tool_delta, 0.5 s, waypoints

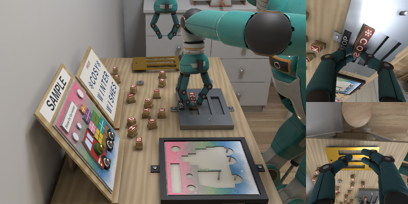R 44 454 1352, -1 100 0, 100 1 10, 21, tips 0 -20 146, 12 18 147, -12 19 147. L 120 522 938, 4 98 -18, 93 3 37, 15, tips 0 16 145, 12 -16 147, -12 -16 147. Base. Camera 1408, 0 49 87, 100 1 0

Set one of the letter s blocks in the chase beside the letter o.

R500500500500500500501t500500500i500500500m500500500 L500500500500500500505t500504499i500499499m500497500 B500500500
